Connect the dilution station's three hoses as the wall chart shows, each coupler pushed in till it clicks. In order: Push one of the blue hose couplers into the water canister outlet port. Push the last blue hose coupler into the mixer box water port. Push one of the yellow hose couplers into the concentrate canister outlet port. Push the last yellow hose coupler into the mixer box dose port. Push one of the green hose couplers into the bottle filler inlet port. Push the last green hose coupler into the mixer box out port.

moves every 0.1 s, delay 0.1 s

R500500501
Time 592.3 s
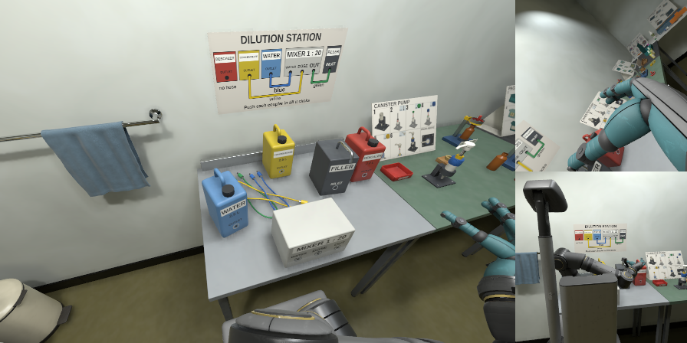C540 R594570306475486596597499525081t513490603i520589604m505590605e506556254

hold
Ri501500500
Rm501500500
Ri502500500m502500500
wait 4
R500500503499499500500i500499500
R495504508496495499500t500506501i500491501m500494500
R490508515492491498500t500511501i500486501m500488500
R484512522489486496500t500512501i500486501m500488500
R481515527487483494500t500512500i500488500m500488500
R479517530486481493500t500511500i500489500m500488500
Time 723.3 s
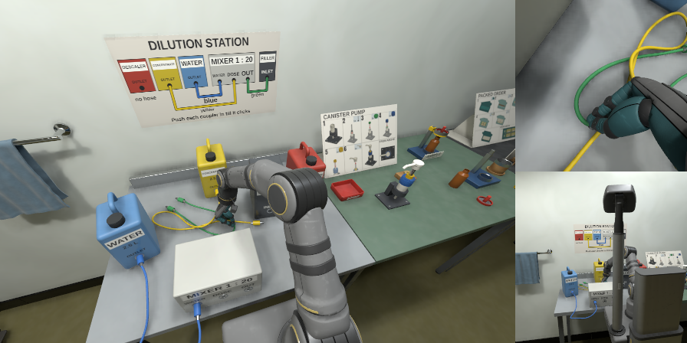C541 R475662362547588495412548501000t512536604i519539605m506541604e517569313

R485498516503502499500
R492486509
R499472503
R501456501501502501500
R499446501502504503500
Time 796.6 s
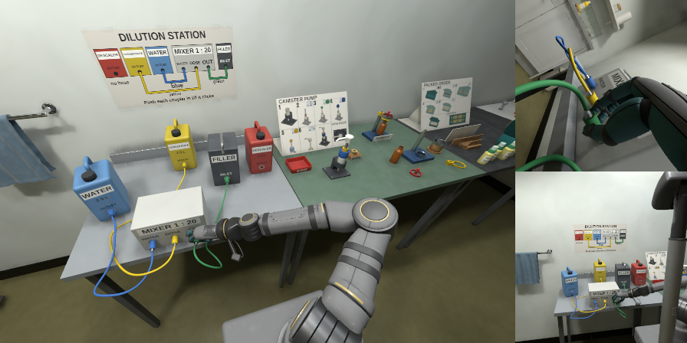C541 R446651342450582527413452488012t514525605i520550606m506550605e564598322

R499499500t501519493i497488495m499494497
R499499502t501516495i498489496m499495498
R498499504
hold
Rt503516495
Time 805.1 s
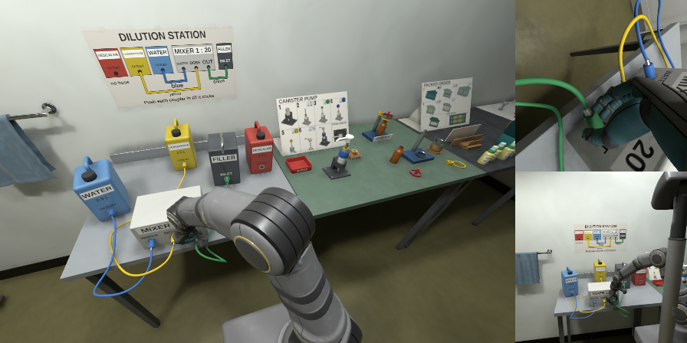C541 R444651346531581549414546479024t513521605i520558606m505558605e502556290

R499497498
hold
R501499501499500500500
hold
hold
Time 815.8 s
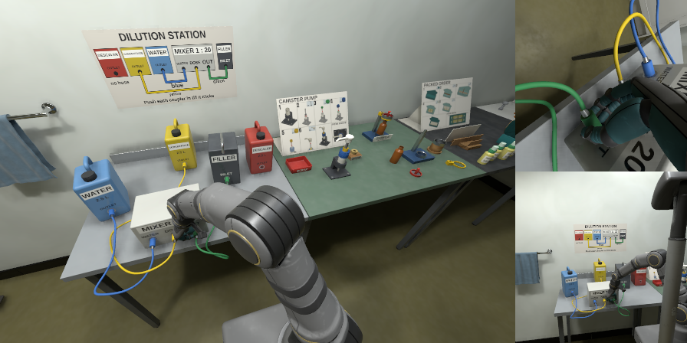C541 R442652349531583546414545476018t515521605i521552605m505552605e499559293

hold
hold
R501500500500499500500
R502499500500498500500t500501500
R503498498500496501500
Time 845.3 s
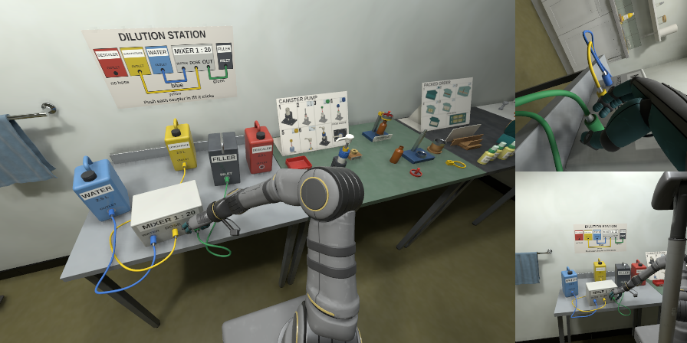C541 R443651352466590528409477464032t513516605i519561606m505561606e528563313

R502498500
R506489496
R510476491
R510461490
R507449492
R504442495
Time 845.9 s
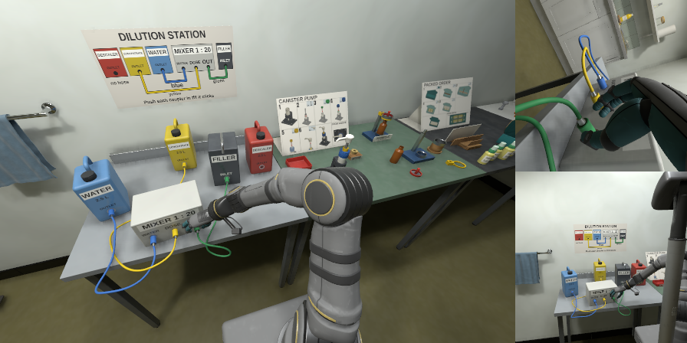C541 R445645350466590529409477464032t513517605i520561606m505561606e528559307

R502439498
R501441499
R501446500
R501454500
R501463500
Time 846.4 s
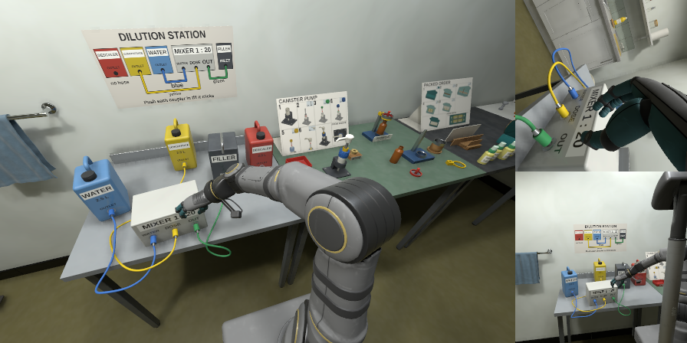C541 R446623349467590529409478464032t513517605i520561606m505561606e525551290

R500476500
R500487501
hold
hold
hold
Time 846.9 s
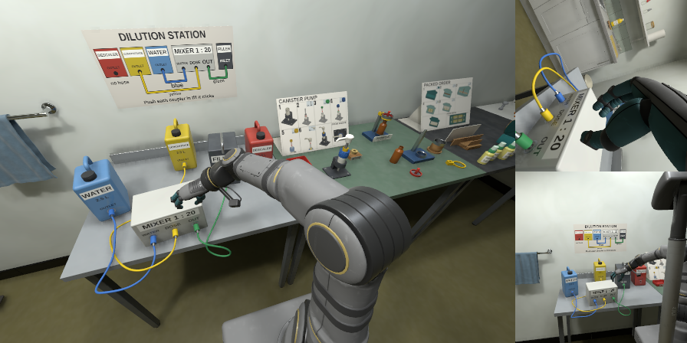C541 R446613349467590528409478464032t513517605i520561606m505561606e524550285

hold
R500500500500501500500
R498502501499504499500
R495505501498510498500
R491509502496517497500
R488512502494526498500
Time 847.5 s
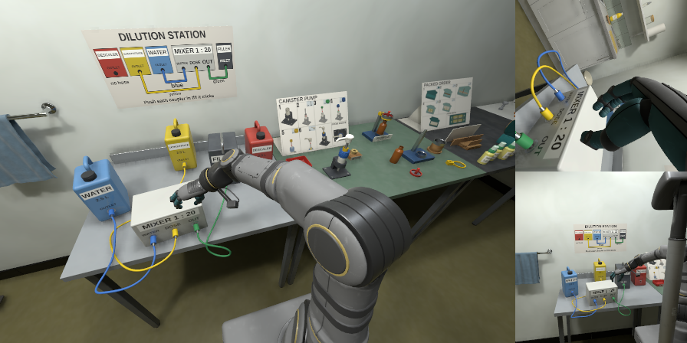C541 R445614349469591529407478470032t513517605i520561606m505561606e524550285

R486514503493534499500
R486515503494541501500
R488512503495546505500
R491508502497549509500
R496502501500550515500
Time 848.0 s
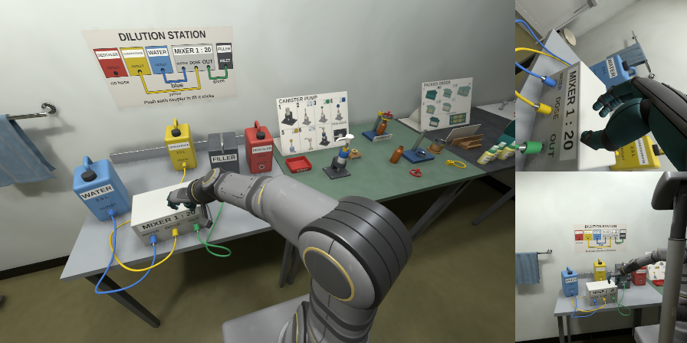C541 R441620350484593532405477520032t513517605i520561606m505561606e521549280

R500496500503549520500
R505489499507545524500
R508484497509539526500
R510480495511532526500
R511480494511525524500
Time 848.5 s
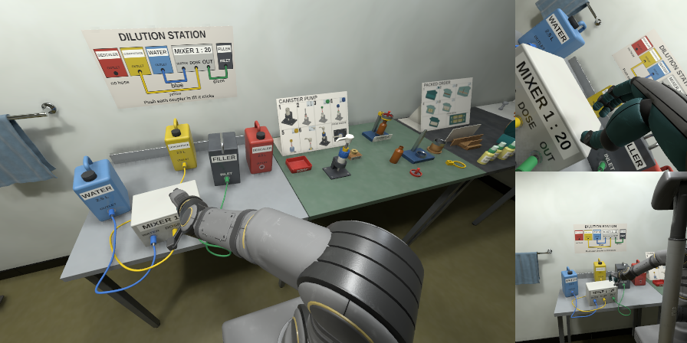C541 R441617350483587547443453567032t513517605i520561606m505561606e520549271

R510482494510519520500
R508486495508513515500
hold
hold
hold
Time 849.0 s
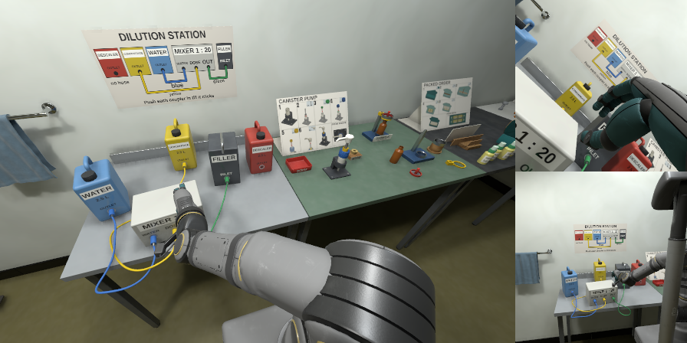C541 R444611349476576560471435570032t513517605i520561606m505561606e520549267

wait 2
Ri500501500
Rt500492501i501510500m500505500
Rt500475499i500528496m500520499
Rt498462492i499538490m499536493
Rt498462485i497534487m498540487
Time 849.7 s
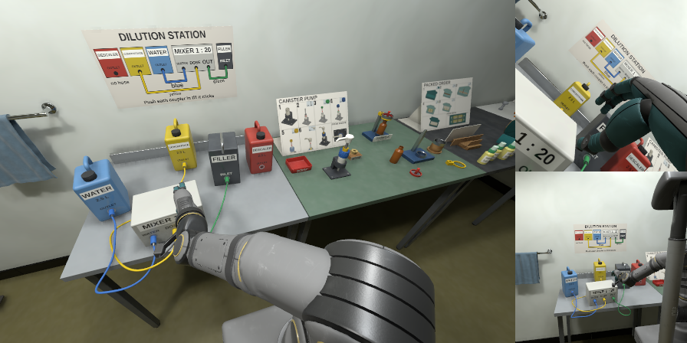C541 R444611349476576561472435570061t513503605i520579605m506573606e520549267

Rt499474486i498524487m498528489
Rt501487490m499517490
hold
Rt501498497
R500503503t501503503i500495504m500495504
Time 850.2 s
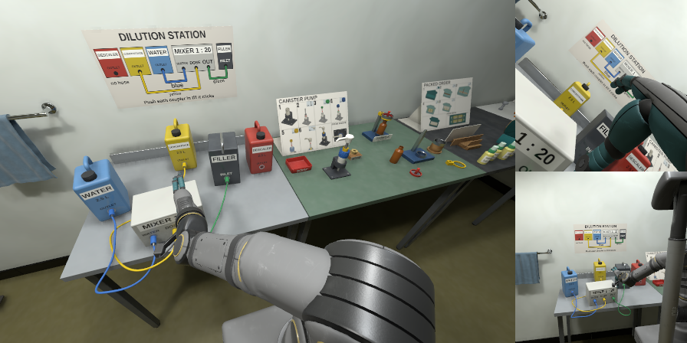C541 R444611349476576561471435570081t512470590i518610590m504610591e520549267

R499515507500500501500t500505504m500495504
R498528513t500504504i500495504m500495504
R496541518i500495504m500496504
R495549521t500501501m500496503
R494551521t500501501
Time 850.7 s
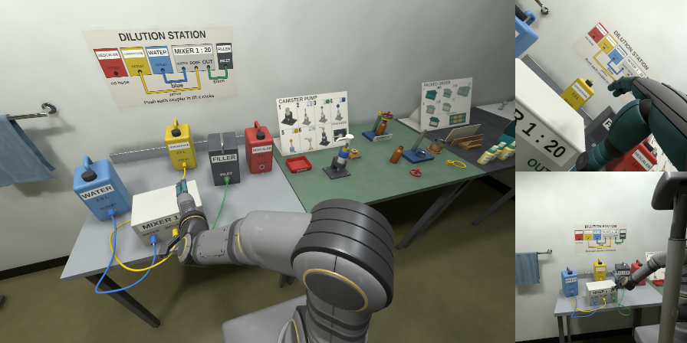C541 R443619353476575561472434570081t513474594i518603596m504604597e519549279

R495549519t500503502
R496543515t500502501i500496502m500498501
R497533511t500499499i500499500m499500500
R498521506t500499500i500501500m500501500
Rt500501501i500502499m500501500
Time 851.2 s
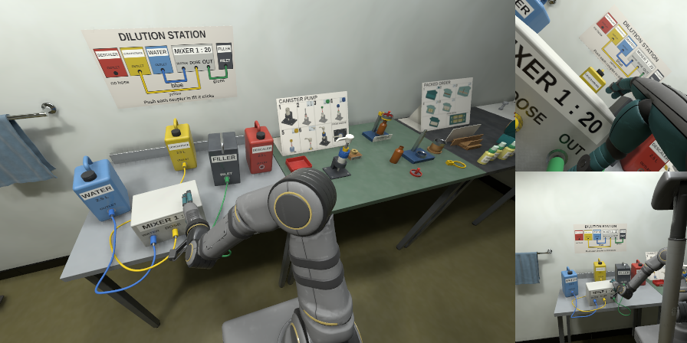C541 R441637359475575561472434570081t513476595i518600598m503601598e514559305

R500504501
hold
R501500501
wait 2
R501501503497500499500
R501503505495500498500
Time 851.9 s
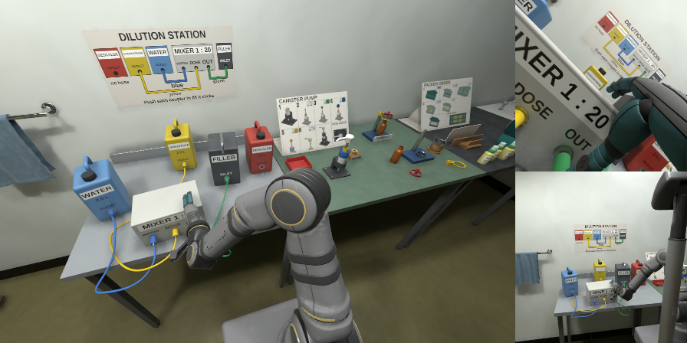C541 R441638359475575561472434570081t513478596i518601597m503602598e513561307

R501505505495500498500
R500506504
R501506502498500499500
R500506501
hold
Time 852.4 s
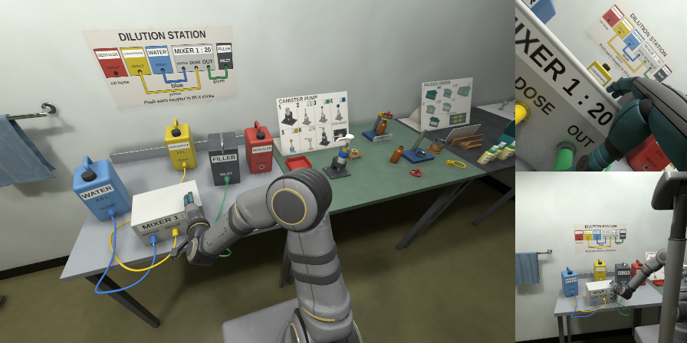C541 R441640361477579557471438573081t513478596i518601597m503602598e514561308

hold
Ri500498501m500497501
hold
hold
R501504502i500497502m500496502
R501506502
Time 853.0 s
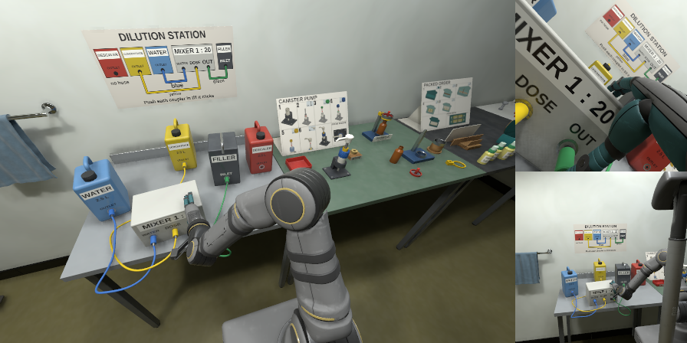C541 R441641361477578558471438573081t513477596i518603596m503604597e513562308

Ri500496502m500495502
hold
Ri500495503m500494503
Ri500494503m500493503
hold
Ri499493503m500492503
Rt500502501i499496502m500496502
R500504502499500500500t500504503i500498501m500498501
R500504502501500501500i500499501
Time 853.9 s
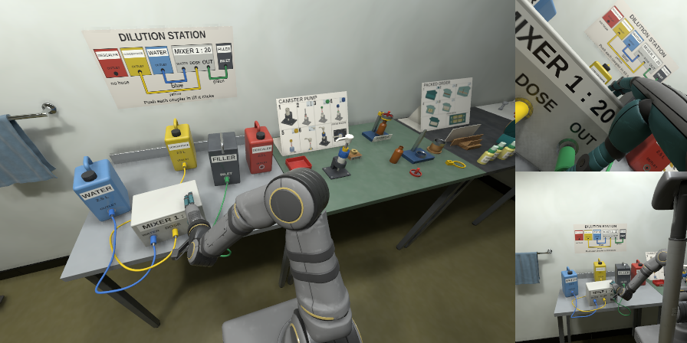C541 R444643357476578558471437572081t513477596i518603596m504604597e517564306

Rt500503502m500498501
Rt500501501i500498501m500498501
Rt500504501i500494503m500496502
hold
hold
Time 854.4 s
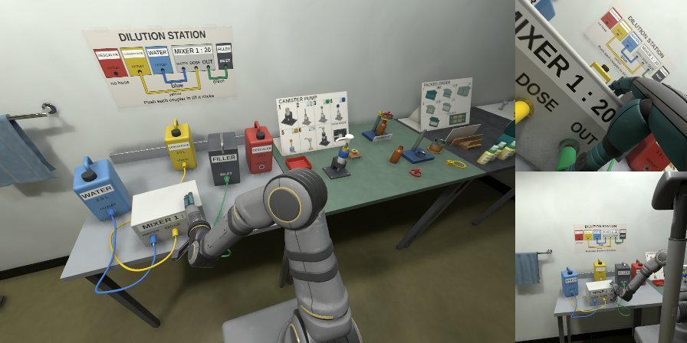C541 R444644357476577559471436571081t513478598i518604595m504605596e516565306

Rm500496501
hold
hold
hold
hold
hold
hold
hold
hold
hold
hold
hold
hold
hold
hold
hold
hold
hold
hold
hold
hold
hold
hold
hold
hold
hold
hold
hold
Rm500496502
hold
hold
hold
R500503502
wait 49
Rt501504502
hold
hold
hold
hold
Ri499496502
hold
hold
Ri500496502
Rt500504502
hold
hold
hold
hold
Rt492501501
Rt484502500
hold
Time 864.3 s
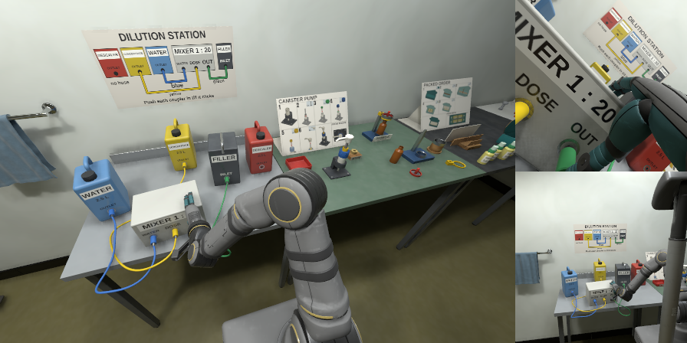C541 R444644357476577560471436571081t512479597i518603595m503604596e516565307

Rt493501500
Rt494499498
Ri500496502
hold
hold
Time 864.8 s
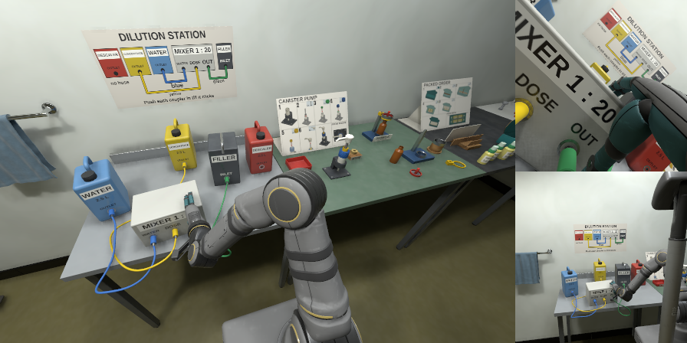C541 R444644358475576560471435571081t496485599i518603596m503604596e516565307

hold
R501496500e504497498
R502490497t500498499
R504485493
R506484488
R505488490
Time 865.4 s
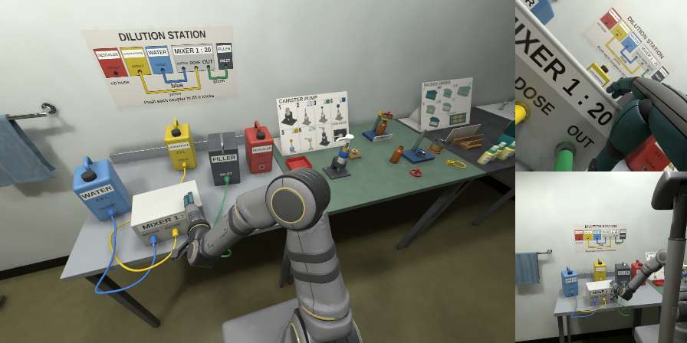C541 R441639360476577559471436571081t494482597i518600597m504601598e514561308

R503493494
hold
hold
hold
hold
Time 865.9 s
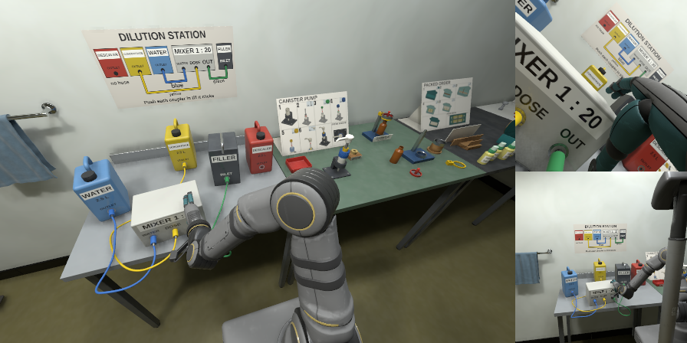C541 R442636357476577559471436571081t495481596i518599597m504601598e515558304

Rt518505506i503508497m500504502
Rt518514508
Rt514520507i502508496m500504501
Rt506519503i501505496m500506499
Rm500507499
Rt501505500m500507498
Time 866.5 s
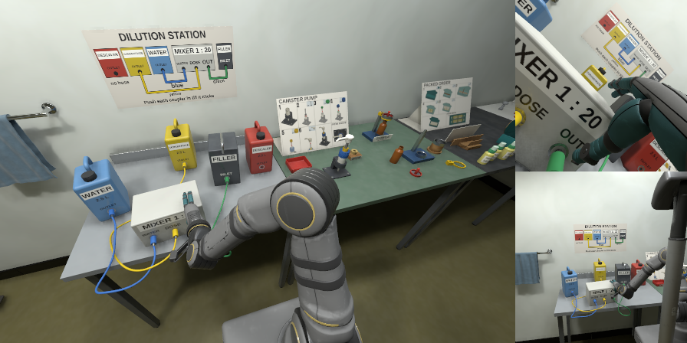C541 R442636357476577559471436571081t512499604i520609593m503606599e515558304

Rt500501500m500506497
Rm500504498
Rt500499500
hold
Rt500499500
hold
Rt500499500
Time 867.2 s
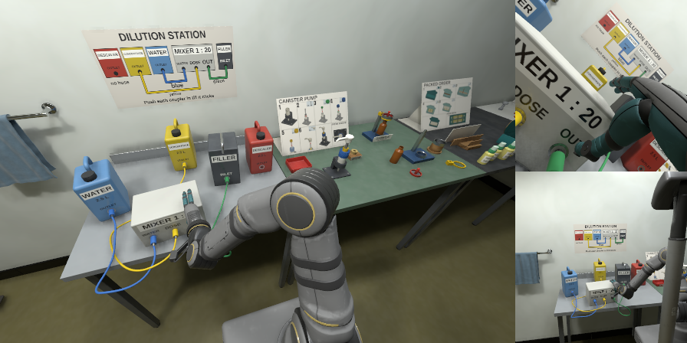C541 R442636357476577559471436571081t513503604i521611591m503616596e515558304

hold
Rt500490499
Rt500488499
hold
Rt500494499
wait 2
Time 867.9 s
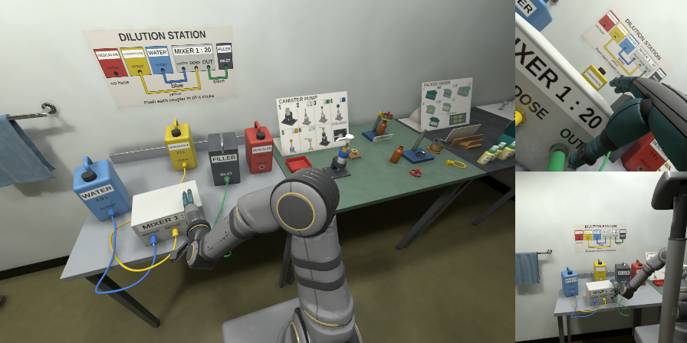C541 R442636357476577559471436571081t513490603i521611591m503616596e515558304

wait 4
R501505501496500498500
R500510502493500497500
R500514503491500497500
R500515503492500497500
R500513503
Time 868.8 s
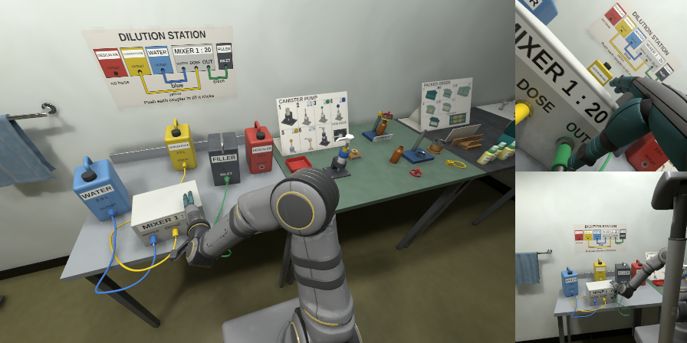C541 R442640358478581554470442575081t513489603i521611591m503616596e515559305

R500511502
R500509502498500499500
R500508502i500499501
Ri500497502m500496503
Ri500494505m501493506
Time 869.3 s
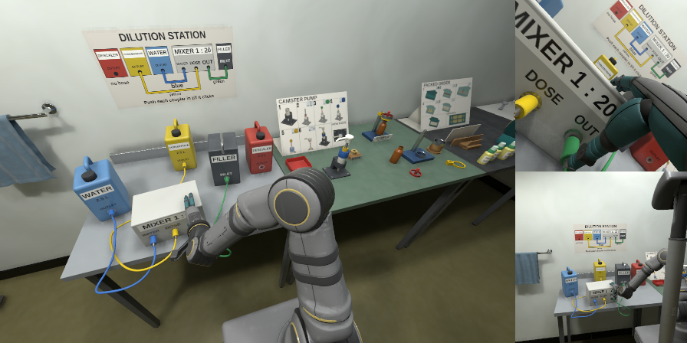C541 R445645355479583552469444577081t513489603i521613589m503619594e518563304

Ri500492507m501489509
Rm501486510
Ri500491507m501483511
Ri500489508m501481510
Rm501484508
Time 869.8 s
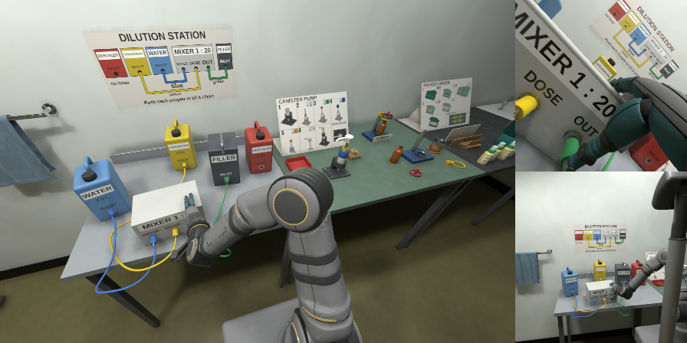C541 R445645355479582553469443576081t513489603i521611592m504617597e518563304

R500508502497500499500i500492505m501487507
R500509502498500499500i500498501m501488505
R500509502i500503497m501489505
R500509502i500508493m501490505
Ri500508493
